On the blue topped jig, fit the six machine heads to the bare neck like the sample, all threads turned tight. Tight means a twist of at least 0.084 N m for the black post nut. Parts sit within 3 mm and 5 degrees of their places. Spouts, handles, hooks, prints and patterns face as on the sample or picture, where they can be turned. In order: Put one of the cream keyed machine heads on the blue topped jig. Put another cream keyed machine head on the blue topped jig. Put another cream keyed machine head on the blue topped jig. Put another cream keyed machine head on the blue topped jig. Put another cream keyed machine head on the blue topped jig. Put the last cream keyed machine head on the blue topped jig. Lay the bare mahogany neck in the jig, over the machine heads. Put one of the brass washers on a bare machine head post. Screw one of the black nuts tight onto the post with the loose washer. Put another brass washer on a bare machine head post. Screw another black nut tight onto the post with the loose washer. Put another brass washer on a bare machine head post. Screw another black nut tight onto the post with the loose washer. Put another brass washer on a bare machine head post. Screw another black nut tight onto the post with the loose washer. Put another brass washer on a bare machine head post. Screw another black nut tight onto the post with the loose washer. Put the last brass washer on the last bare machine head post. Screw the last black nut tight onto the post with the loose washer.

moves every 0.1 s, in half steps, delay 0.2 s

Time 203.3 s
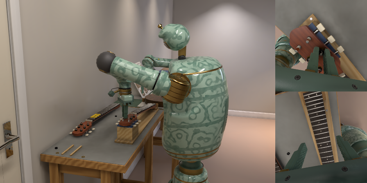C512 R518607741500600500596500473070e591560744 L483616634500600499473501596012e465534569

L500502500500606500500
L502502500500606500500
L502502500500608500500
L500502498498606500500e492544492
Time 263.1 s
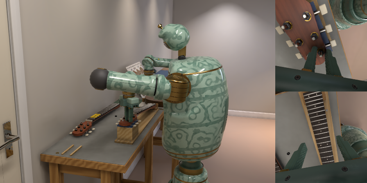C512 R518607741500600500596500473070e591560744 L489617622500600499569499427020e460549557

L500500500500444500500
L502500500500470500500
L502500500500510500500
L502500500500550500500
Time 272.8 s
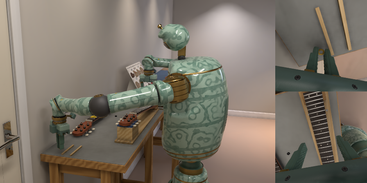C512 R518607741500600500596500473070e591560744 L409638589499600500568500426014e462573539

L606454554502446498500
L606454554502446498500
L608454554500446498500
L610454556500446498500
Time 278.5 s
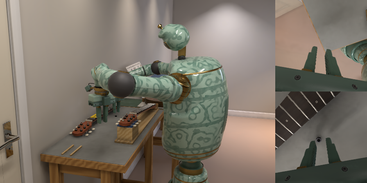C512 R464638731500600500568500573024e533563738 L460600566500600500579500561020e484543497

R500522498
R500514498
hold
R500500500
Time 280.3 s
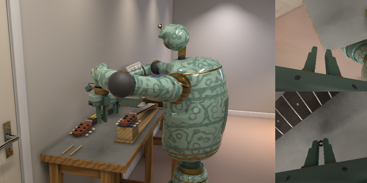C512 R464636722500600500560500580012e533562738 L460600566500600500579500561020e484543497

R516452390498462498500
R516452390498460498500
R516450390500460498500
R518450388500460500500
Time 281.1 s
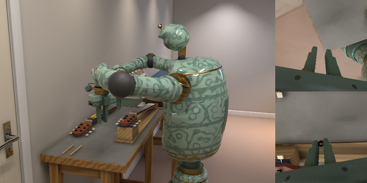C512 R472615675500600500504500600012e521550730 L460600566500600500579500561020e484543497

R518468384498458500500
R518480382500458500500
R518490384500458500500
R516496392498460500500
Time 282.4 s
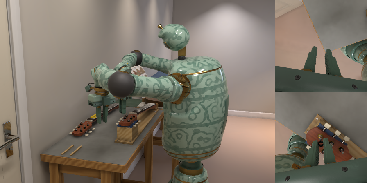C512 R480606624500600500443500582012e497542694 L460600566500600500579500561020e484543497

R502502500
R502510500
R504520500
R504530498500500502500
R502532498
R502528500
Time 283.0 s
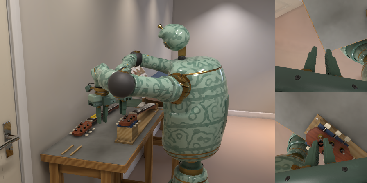C512 R481609624500600500443500582012e497543694 L460600566500600500579500561020e484543497

R502522500
R502512500
R500504500
hold
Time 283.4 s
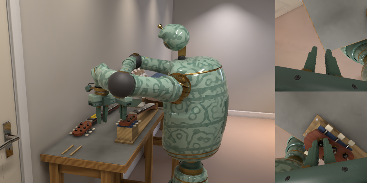C512 R481615624500600500443500582012e496547694 L460600566500600500579500561020e484543497

R500500500500524500500e498514500
R500500500500568500500
R502500500500596500500
R502500500500604500500
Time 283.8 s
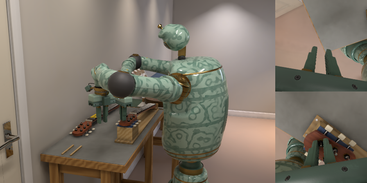C512 R481616623500600500449500586012e496548694 L460600566500600500579500561020e484543497

R502500500498604500500
R502500500498604502500e500530506
R502500500500606502500
R502500500500606500500
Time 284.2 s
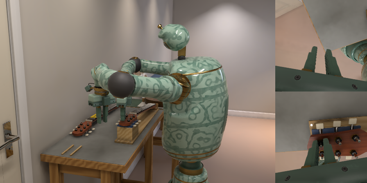C512 R481616623500600500523500597012e496553694 L460600566500600500579500561020e484543497

R502500500500606500500
R502500500498606500500e502534504
R502500500500604502500
R502500500500604500500
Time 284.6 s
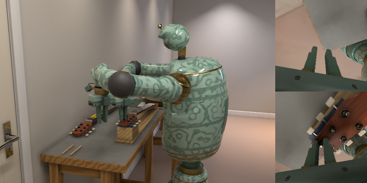C512 R481616623500600500586500551012e495558695 L460600566500600500579500561020e484543497

R502500500500606500500e502536500
R502500500500606500500
R502500500500604502500
R502500500500604502500
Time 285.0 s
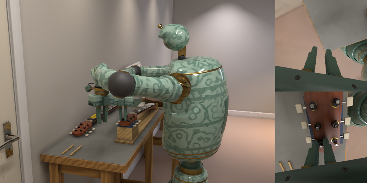C512 R481616624500600500596500473012e496566695 L460600566500600500579500561020e484543497

R502500500500604500500
R502500500500604500500
R502500500500606500500e500508498
R502500500500606500500e500494500
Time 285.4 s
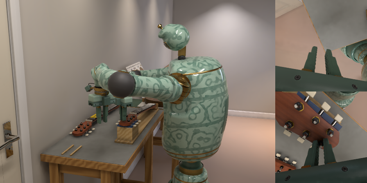C512 R481616624500600500548500412012e496572694 L460600566500600500579500561020e484543497

R502500500500604500500e500498500
R502500500502604500500e500502498
R502500500502606500500e500502498
R502500500500606500500e500500500
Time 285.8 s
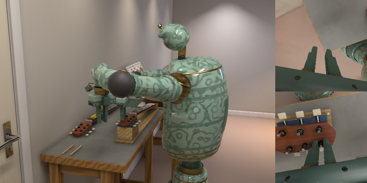C512 R481616624500600499470499405012e497573694 L460600566500600500579500561020e484543497

R502500500500606500500e498496502
R502500500500604500500e498496500
R502500500500604500500e500502498
R502500500500606500500
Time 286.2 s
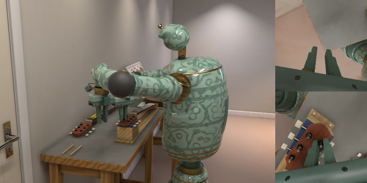C512 R481616624500600500410500456012e497573694 L460600566500600500579500561020e484543497

R502500500500606500500
R502500500500604500500
R502500500500606500500
R500500500500600498500e510548482
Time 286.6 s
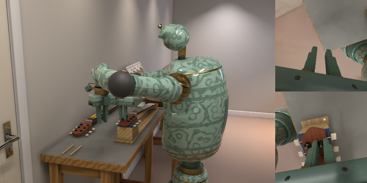C512 R481616624499600500406500534012e497576693 L460600566500600500579500561020e484543497

R500500502500566498500
hold
R500500502500504500500
hold
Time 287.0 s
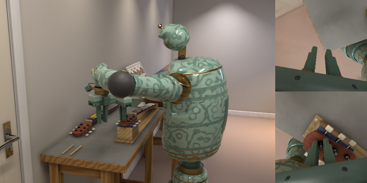C512 R481616624500600500448500586012e499584690 L460600566500600500579500561020e484543497

hold
R502500500500496500510
R504500500500490500508
R502500500500474500500
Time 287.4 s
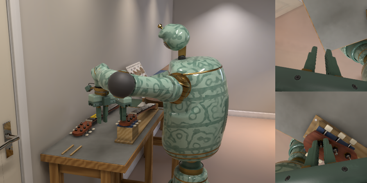C512 R481616624500600500450500587012e499585690 L460600566500600500579500561020e484543497

R500498500500456500500e492470510
R500498500500432500500
R502498500500410500500
R502498500500402500500
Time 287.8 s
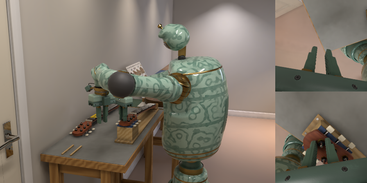C512 R481616624500600500434500575020e498582692 L460600566500600500579500561020e484543497

R500498500500400500500
R500498500500400500500
R500500500500400498500
R502500500500400498500
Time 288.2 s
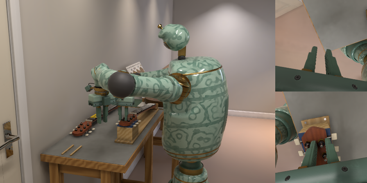C512 R481616624500600500401500513020e497574693 L460600566500600500579500561020e484543497

R502498500498400500500
R500498500498400500500
R500498500500400500500
R500498500500400500500e500476502
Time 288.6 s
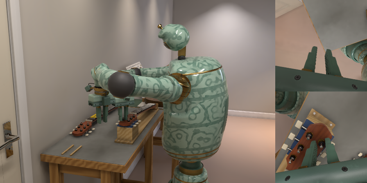C512 R481616624500600500420500440020e496567695 L460600566500600500579500561020e484543497

R502498500500400500500
R500498502500400500500
R500500500500398498500
R500498500500400498500 L500500500
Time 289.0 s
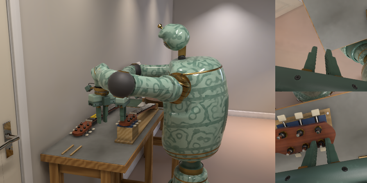C512 R481616624500600500484500401020e496561695 L460600566500600500579500561020e484543497

R502498500500400500500
R502500500500400500500
R500498500500400500500e500486498
R500498500498400500500
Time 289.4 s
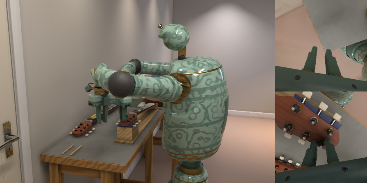C512 R481616624500600500557500418020e496554695 L460600566500600500579500561020e484543497

R500500500498398498500
R502498500500398500500
R502498500500400500500
R502498500500400500500
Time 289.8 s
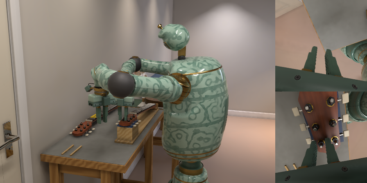C512 R481616624500600500598500481020e496550694 L460600566500600500579500561020e484543497

R500498500500402500500
R500500500500410500500
R500500500500422500480
R500498500500442500500
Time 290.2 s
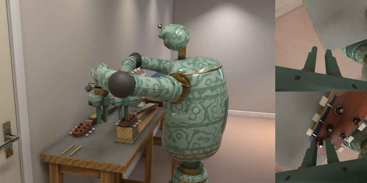C512 R481616624500600500584500554020e496545693 L460600566500600500579500561020e484543497

R502498500500464500500
R502498500500484500500
hold
hold
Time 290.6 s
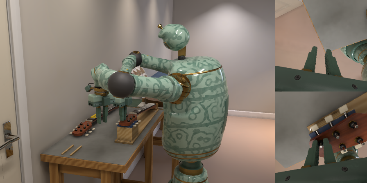C512 R481616624500600500552500586012e497543693 L460600566500600500579500561020e484543497

R502498500500526500500
R502498500500556500500
R502500500500580500500
R502500500500596500500
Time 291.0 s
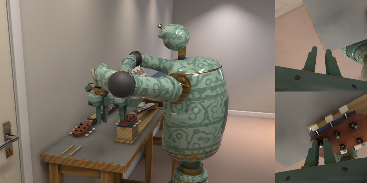C512 R481616624500600500557500582012e496543693 L460600566500600500579500561020e484543497

R502500500500602500500e498526508
R502500500500604500500
R500500500500604500500
R500500500500604500500
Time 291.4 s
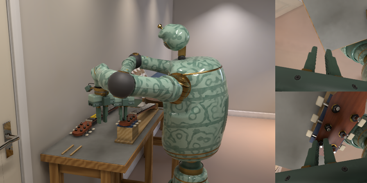C512 R481616624500600500596500528012e496547693 L460600566500600500579500561020e484543497

R502500500500604502500
R502500500500604502500
R502500500500604500500
R502500500500604500500
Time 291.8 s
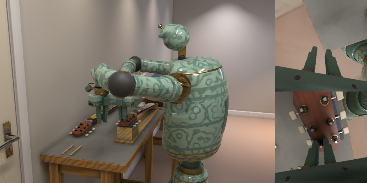C512 R481616624500600500587500451012e496551694 L460600566500600500579500561020e484543497

R502500500500604502500
R502500500500604500500e500534502
R502502500500604500500
R502502500500604500500
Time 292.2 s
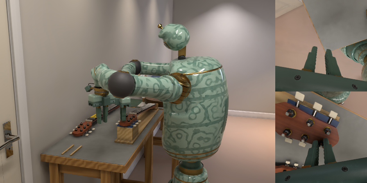C512 R481616624500600500526500403012e496557695 L460600566500600500579500561020e484543497

R502502500500602500500
R502502500500604500500
R502502500502604500500
R502502500502604500500
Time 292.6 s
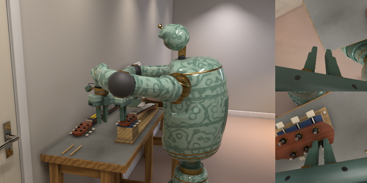C512 R481616624500600500449500414012e496564695 L460600566500600500579500561020e484543497

R502502500500604500500
R502502500500602500500e504540494
R502502500500602500500
R502502500500604500500
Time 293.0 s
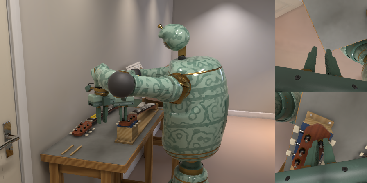C512 R481616624500600500403500477012e496570694 L460600566500600500579500561020e484543497

R502502500500604500500
R502502500500596500500
R502502500500560500500
hold
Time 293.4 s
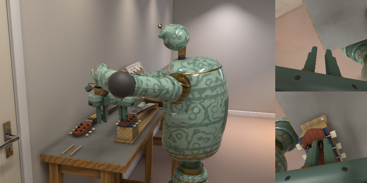C512 R481616624500600500415500553012e497578693 L460600566500600500579500561020e484543497

R502502500500502500500
hold
R502502500500498500510
R502502500500494500508
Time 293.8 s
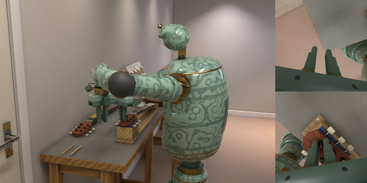C512 R481616624500600500432500573012e498580692 L460600566500600500579500561020e484543497

R502500500500488500500
R502498500500474500500
R502498500500458500500
R500498500500430500500
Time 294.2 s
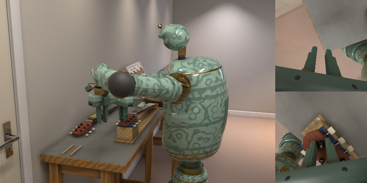C512 R481616624500600500429500571020e498580692 L460600566500600500579500561020e484543497

R500498500500406500500
R500498500500398500500
R500498500500398500500
R500500500500396500500e498474504
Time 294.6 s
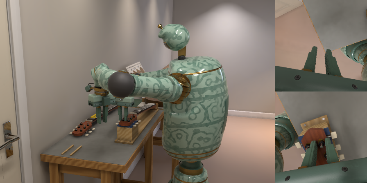C512 R481616624500600500404500527020e497575694 L460600566500600500579500561020e484543497

R500500500500396500500
R502498500500396498500
R502498502500396498500
R500498500500398500500
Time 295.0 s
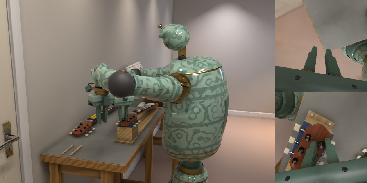C512 R481616624500600500413500451020e496568695 L460600566500600500579500561020e484543497

R500498500498398500500
R502498500498396500500
R502498500500396500500
R500498500500396500500e500478500
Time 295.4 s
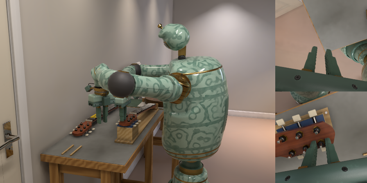C512 R481616624500600500474500403020e496561695 L460600566500600500579500561020e484543497

R500498500500396500500
R500500500500396500500
R500498500500396500500
R502498500500396498500
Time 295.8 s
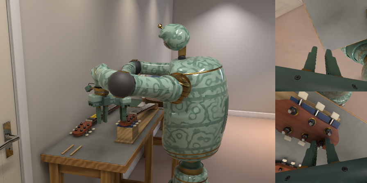C512 R481616624500600500551500414020e496555695 L460600566500600500579500561020e484543497

R502500500500398498500
R500500500500408500500
R500498500500422500480
R500498500500444500500
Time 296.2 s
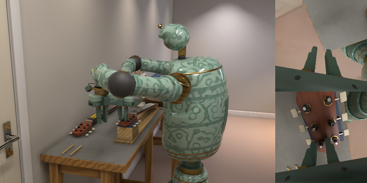C512 R481616624500600500597500476020e496549694 L460600566500600500579500561020e484543497

R500500500500470500500
R500500500500510500500
R502500500500548500500e498520504
R502500500500578500500
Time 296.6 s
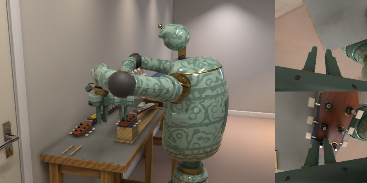C512 R481616624500600500598500519012e496546693 L460600566500600500579500561020e484543497

R502500500500596500500
R502502500500602502500
R502502500500602502500
R502502500500600500500
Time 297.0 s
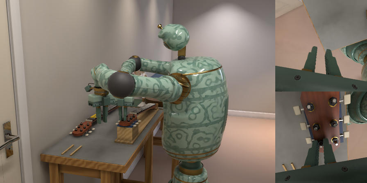C512 R481616624500600500594500467012e496550694 L460600566500600500579500561020e484543497

R502502500500600500500
R502502500500602500500
R502502500500602500500
R502502500500602500500
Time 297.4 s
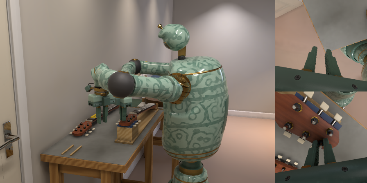C512 R481616624500600500544500410012e496555695 L460600566500600500579500561020e484543497

R502502500500602502500
R502502500500602502500e502536500
R502502500500602500500
R502502500500602500500
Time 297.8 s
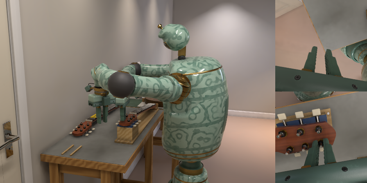C512 R481616624500600500468500405012e496561695 L460600566500600500579500561020e484543497

R502502500500602500500
R502502500500600500500
R502502500500602500500
R502502500500602500500
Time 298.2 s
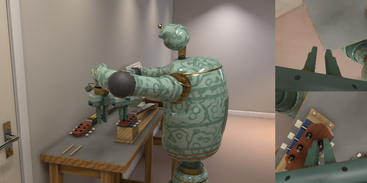C512 R481616624500600500411500455012e496568695 L460600566500600500579500561020e484543497

R502502500500602500500
R502504500500600500500
R502504500500594500500
R502504500500558500500e504526492
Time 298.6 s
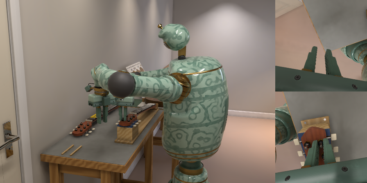C512 R481616624500600500405500531012e497575694 L460600566500600500579500561020e484543497

R502504500500520498500
hold
hold
R500500500500500500500
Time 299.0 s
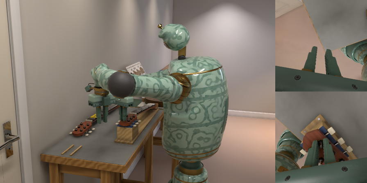C512 R481616624500600500428500570012e498579692 L460600566500600500579500561020e484543497

hold
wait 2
R502500500500494500510
R502502500500488500508
R502502500500474500500
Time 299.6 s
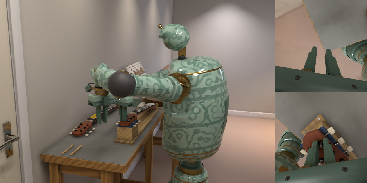C512 R481616624500600500429501570012e498579692 L460600566500600500579500561020e484543497

R502498500500458500500
R502498500500432500500
R500498500500408500500
R500498500500398500500
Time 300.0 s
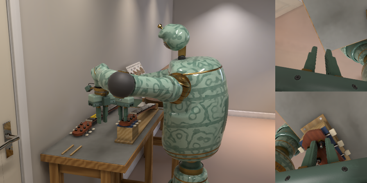C512 R481616624500600500416500554020e497578693 L460600566500600500579500561020e484543497

R500500500500396500500
R502500500500396500500
R502498500500396500500
R500498500500396498500
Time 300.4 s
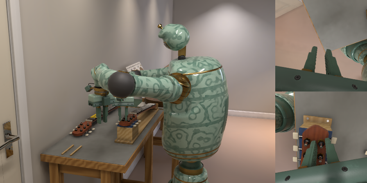C512 R481617624500600500401500483020e496570694 L460600566500600500579500561020e484543497

R500498500500398498500e498476502
R500498500498396500500
R502498500498396500500
R500498500500396500500
